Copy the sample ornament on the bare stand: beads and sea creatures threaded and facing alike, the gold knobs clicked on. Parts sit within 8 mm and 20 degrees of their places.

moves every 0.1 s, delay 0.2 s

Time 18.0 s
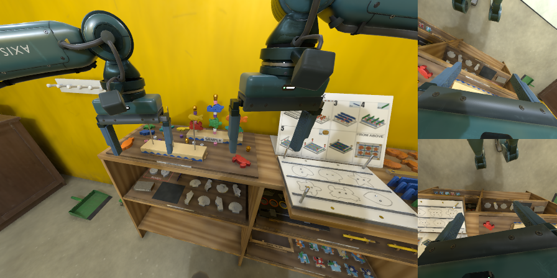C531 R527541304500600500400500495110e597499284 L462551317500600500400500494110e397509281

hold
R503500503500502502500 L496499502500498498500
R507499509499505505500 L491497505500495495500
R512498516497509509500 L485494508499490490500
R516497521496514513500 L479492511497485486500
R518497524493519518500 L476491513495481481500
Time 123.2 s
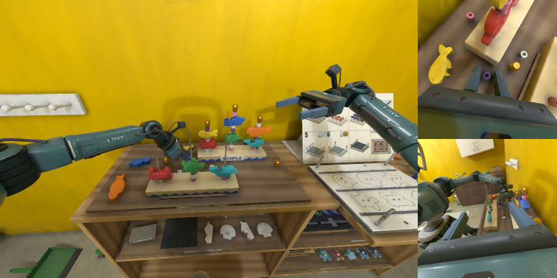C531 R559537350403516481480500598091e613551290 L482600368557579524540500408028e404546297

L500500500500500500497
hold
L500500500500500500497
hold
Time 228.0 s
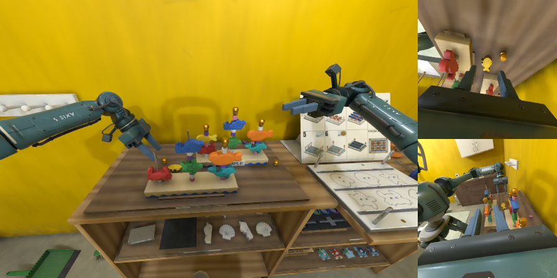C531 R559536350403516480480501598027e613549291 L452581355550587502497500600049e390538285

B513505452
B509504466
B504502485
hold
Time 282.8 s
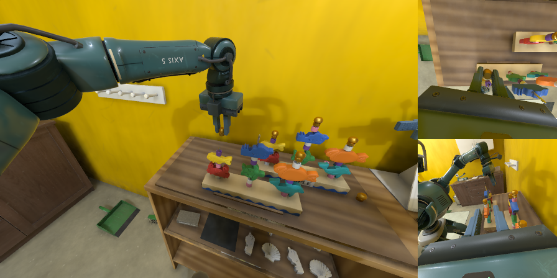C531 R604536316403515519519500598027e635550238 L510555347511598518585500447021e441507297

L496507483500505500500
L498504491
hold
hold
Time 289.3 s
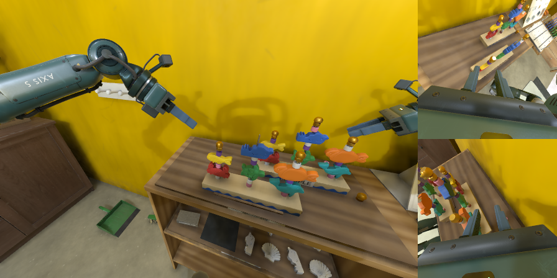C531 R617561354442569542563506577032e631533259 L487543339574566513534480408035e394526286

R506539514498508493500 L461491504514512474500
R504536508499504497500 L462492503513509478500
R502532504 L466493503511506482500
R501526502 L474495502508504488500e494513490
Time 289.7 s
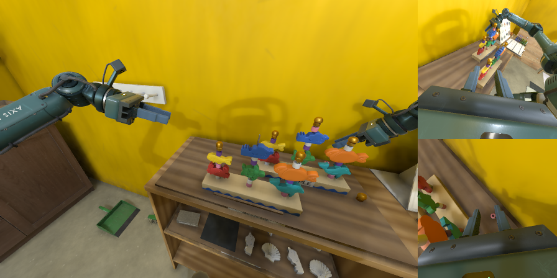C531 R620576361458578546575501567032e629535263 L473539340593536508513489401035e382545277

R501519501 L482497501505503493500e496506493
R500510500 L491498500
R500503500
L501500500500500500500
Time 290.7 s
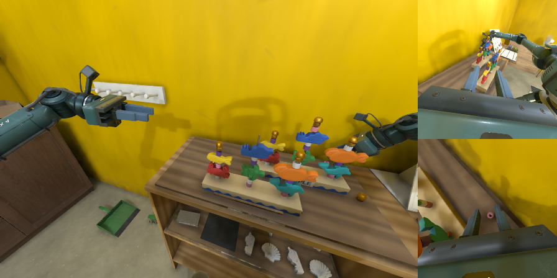C531 R621588362459579546575501566032e629537264 L460537341599516505505500400035e378552272

R501522501
R500522501501500499500
R500518500
R500512500
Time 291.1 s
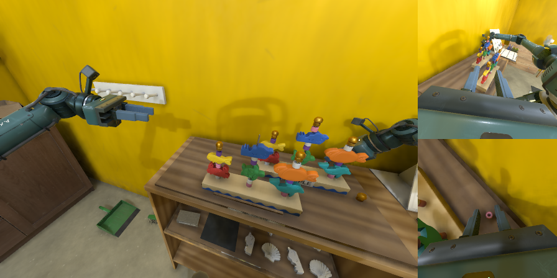C531 R621593363459579546575501566032e629539265 L460537341599516505505500400035e378552272

R500507500
hold
R500501500
R500500500500500500497
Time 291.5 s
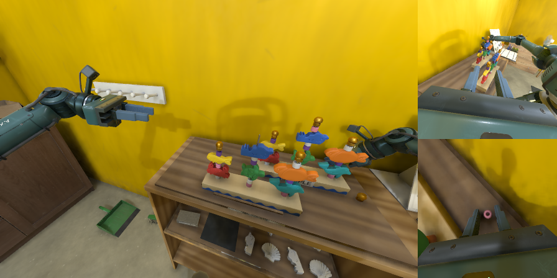C531 R621599363460579547575500566032e629540265 L460537341599516505505500400035e378552272

hold
R500500500
R501500500500500500497
hold
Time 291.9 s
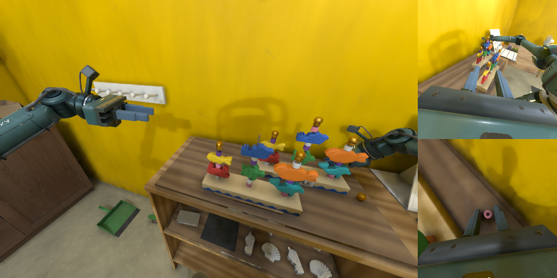C531 R621599363460579547575500566029e629540265 L460537341599516505505500400035e378552272

R500500500500500500497
hold
R499500500500500500497
hold
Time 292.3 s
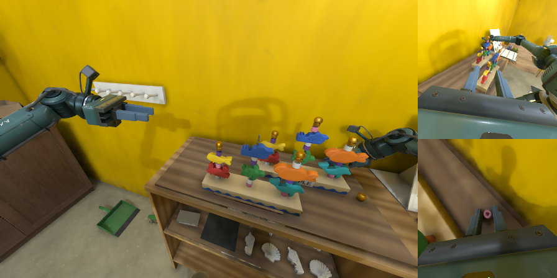C531 R621599363460579547575499566023e629540265 L460537341599516505505500400035e378552272

R500500500500500500497
hold
R500500500500500500497
R500500500
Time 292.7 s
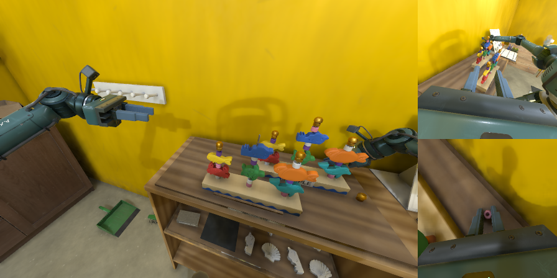C531 R621599363460579547575499566017e629540265 L460537341599516505505500400035e378552272

R500500500500500500497
hold
R500500500500500500497
R500500500500500500497
R500500500500500500497
R500500500500500500497
R500499500
R500491500
R500482500
R500473500500500500497
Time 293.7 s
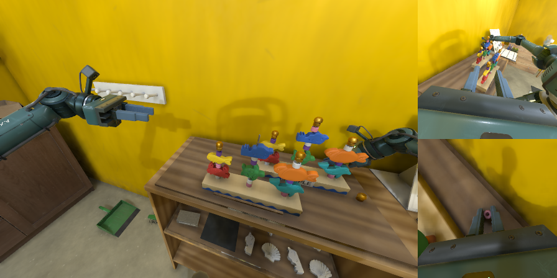C531 R621599363460579547575500566016e629540265 L460537341599516505505500400035e378552272

R500468500
R500465499
R499465499e499488498
R496465498
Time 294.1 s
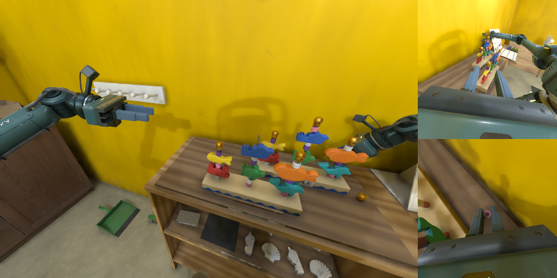C531 R621587363460579547575499566016e629538264 L460537341599516505505500400035e378552272

R492463498
R484461495499499500500
R477457492499497500500 L500500500
R473455491500496500500
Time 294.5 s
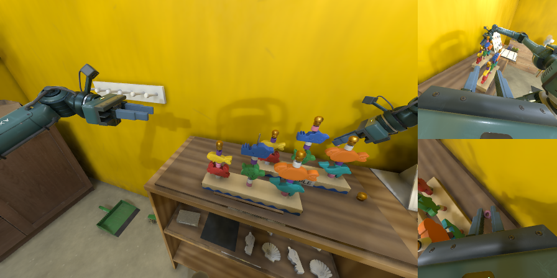C531 R619572362460579547575500566016e629533263 L460536341599516505505500400035e379552272

R471454490500496500500
R471454490499496500500
R470453490499495500500
R467456489500494500500
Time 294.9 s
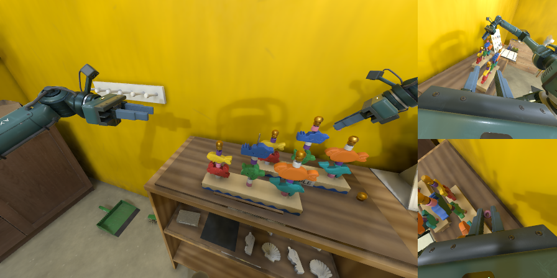C531 R607553358458579544572499570016e629529262 L460536341599516505505500400035e378552272

R462461487500494501500e494481503
R457468486500494501500
R453476484500494500500
R450486483500494500500
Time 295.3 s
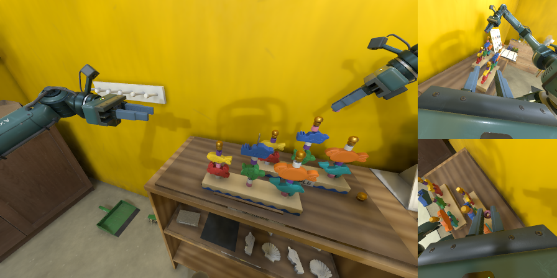C531 R593535353454579540566500575016e626523263 L460537341599516505505500400035e379552272

R448494483500494500500
R447500483500494501500
R447503483500494501500e495491503
R447506483499495501500
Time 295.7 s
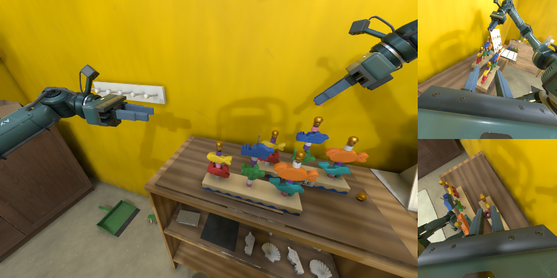C531 R572530346451579537560499580016e625519264 L460537341599516505505500400035e378552272

R447509483500495500500
R448513483500495500500
R450515484500496501500
R455516485500497501500e491490509
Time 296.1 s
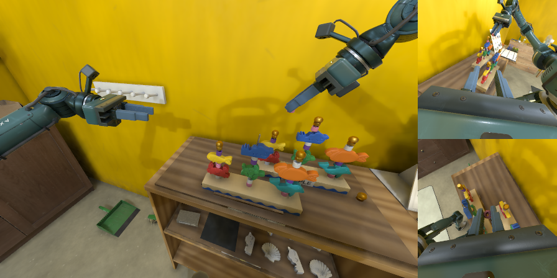C531 R549533338449579533553500585016e622515266 L460537341599516505505500400035e379552272

R461515487500497501500e490489508
R471511490
R480507494500499500500
R490503497
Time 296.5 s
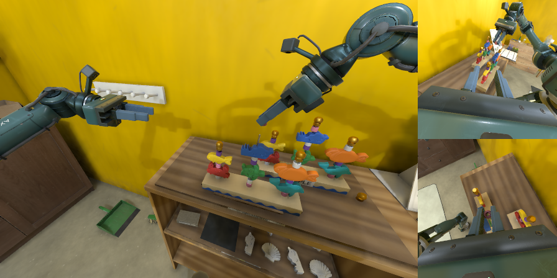C531 R533539333447579530550500587016e619511270 L460537341599516505505500400035e379552272

hold
hold
hold
hold
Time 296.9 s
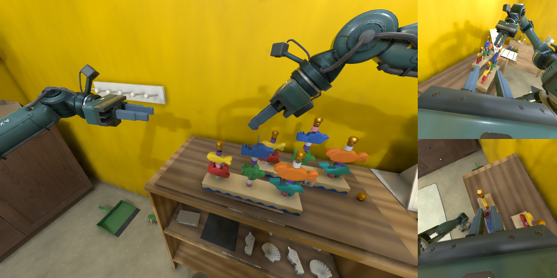C531 R528541331447579530549500587016e617510271 L460537341599516505505500400035e379552272

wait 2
R501501500
R503501498
R504502497
R505502497500499500500
R505503497
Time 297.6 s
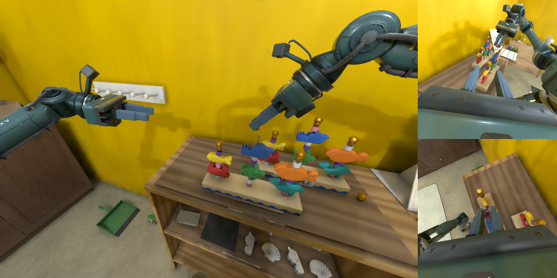C531 R528541331446579530549500587016e617510271 L460537341599516505505500400035e379552272

R504503497
R503503497
R502504498
R502506500
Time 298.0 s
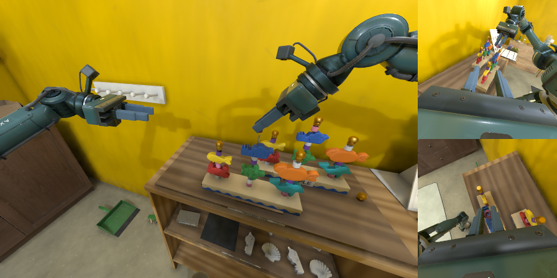C531 R530542329446579529548500588016e619512270 L460537341599516505505500400035e378552272

R501506500
R500506500
R500507500
R500507501
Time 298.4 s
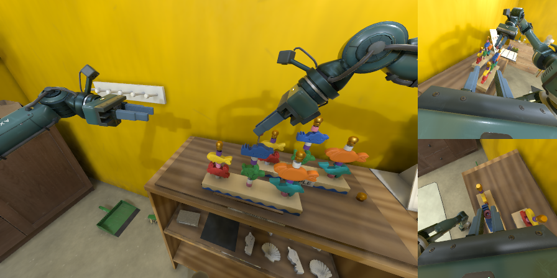C531 R531544329446579529548500588016e620513269 L460537341599516505505500400035e379552272

R500505502501500500500
hold
hold
hold
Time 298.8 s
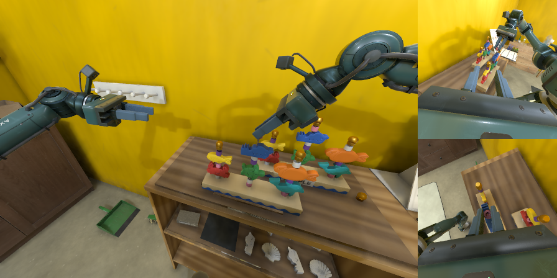C531 R531546329446579530548500588016e620514269 L460537341599516505505500400035e378552272

R500505501
R500510501
R501512502
R501509502500501500511
R500505501
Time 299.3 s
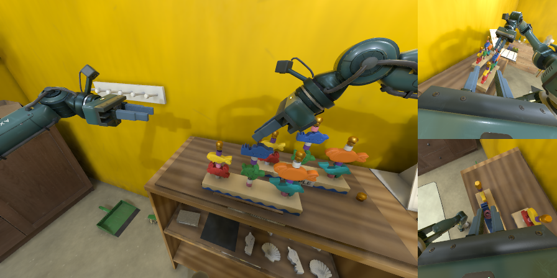C531 R531549329446579530548500588016e620515269 L460537341599516505505500400035e379552272

hold
hold
R500500500
hold
hold
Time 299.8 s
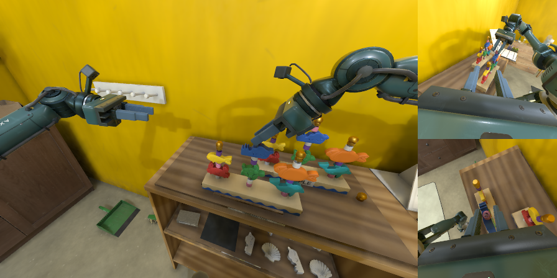C531 R531551329446579530549500587027e621515269 L460537341599516505505500400035e379552272

R505493497
R511486493499500500504
R518482488499501500500
R523484483498502500500
R531491476496506499500e515512474
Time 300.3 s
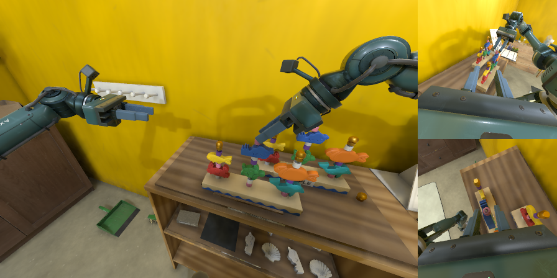C531 R534547327446579530549501587031e622516268 L460537341599516505505500400035e379552272

R538497469493510498500
R543500465491513497500
R545502464489515497500
R546503464489518497500
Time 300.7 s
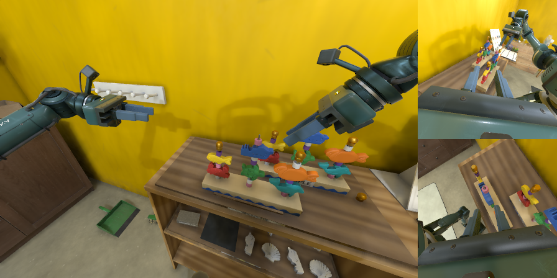C531 R548544317451582530558505581031e628522257 L460537341599516505505500400035e379552272

R547504465488520496500
R550509472488524495500
R552517482487527494500
R551526495488528494500
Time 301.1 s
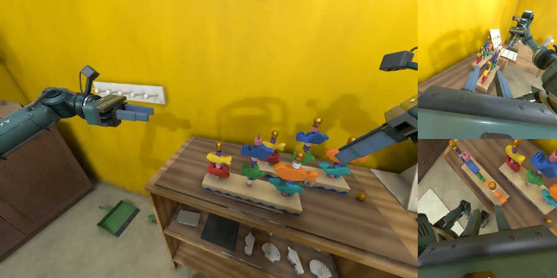C531 R567545302462588528578513562031e634536247 L460537341599516505505500400035e378552272

R548532507489528494500
R545536517491527494500
R542537522493525494500
R540537524495524494500
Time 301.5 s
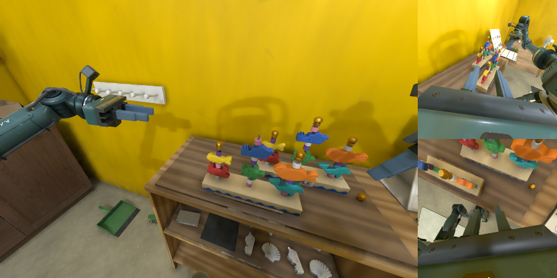C531 R587556302480595525596514524031e635547241 L460537341599516505505500400035e378552272

R539538525496523494500
R539538525497521494500
R539537524498519495500
R535533522499516496500
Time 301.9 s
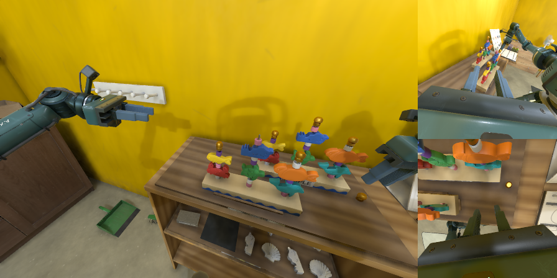C531 R604571311495597522599507491031e635550239 L460537341599516505505500400035e378552272

R531529520499512496500
R523522515500508497500
R516515510500505498500
R508508506
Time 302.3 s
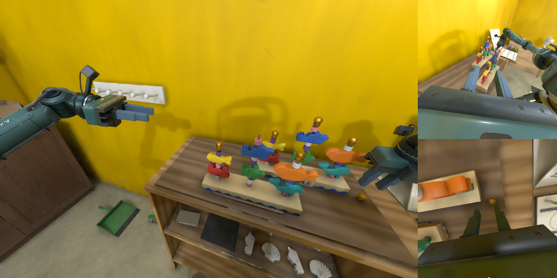C531 R617584320505598520596501470031e635549239 L460537341599516505505500400035e378552272

hold
hold
hold
hold
hold
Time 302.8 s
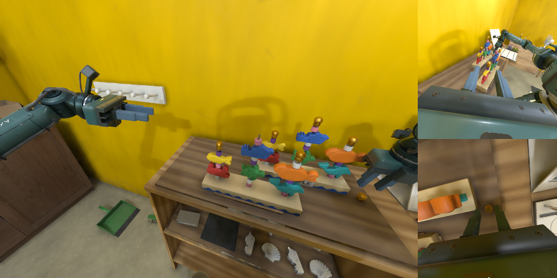C531 R620587322506598520595500468031e635548240 L460537341599516505505500400035e378552272

hold
R499508498
R499516497500501499500
R500522497
R500523499
R500519499
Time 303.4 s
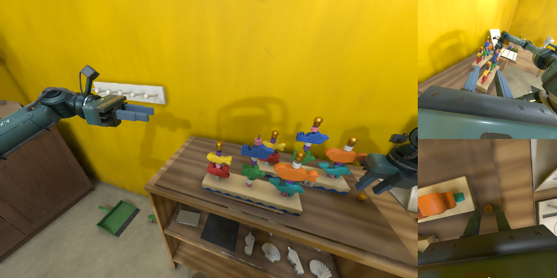C531 R620591321507598520594500467031e635549239 L460537341599516505505500400035e378552272

R499513500
R500507500
R500504500
hold
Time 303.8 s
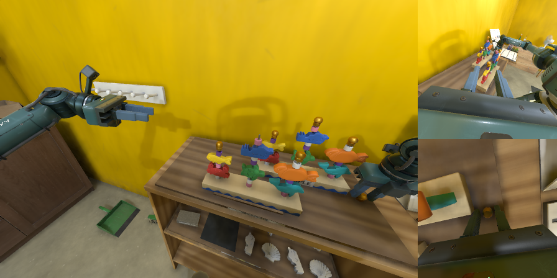C531 R620598321507598520594500467031e635550238 L460537341599516505505500400035e378552272

hold
R500500500500500500469
hold
hold
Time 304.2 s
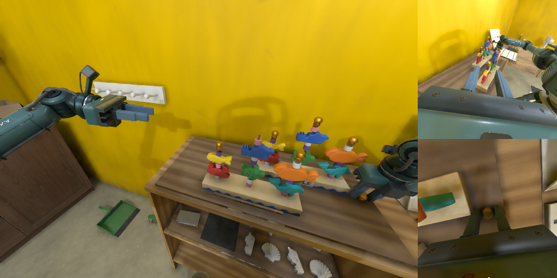C531 R620599321507598520594500467031e635550238 L460537341599516505505500400035e379552272

hold
hold
hold
R500491500
R500481500
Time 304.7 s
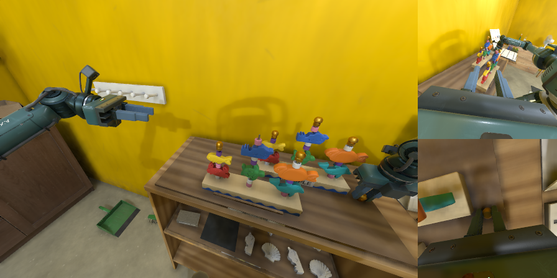C531 R620599321507598520594500467020e635550238 L460537341599516505505500400035e379552272

R499469500500498500500
R498461500500497500500
R490455501500496500500
R480454501500495500500
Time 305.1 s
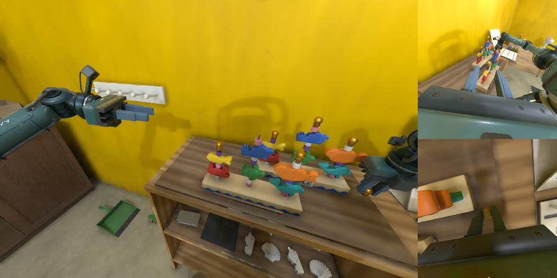C531 R620590321507598520595500468020e635549239 L460537341599516505505500400035e378552272

R467460502500493500500
R458467503499493501500
R454471503499493501500
R453472503500492500500
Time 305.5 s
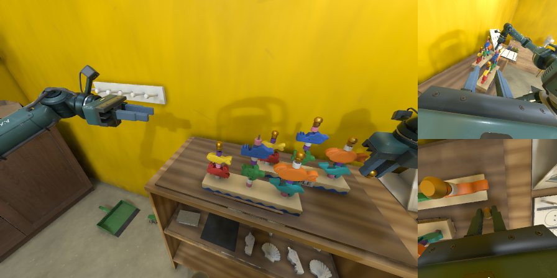C531 R610572321505598521597500476020e634544244 L460537341599516505505500400035e378552272

R453472503500492500500
R453471503500492501500e489470524
R453471503500492501500e486467523
R454471503500493500500
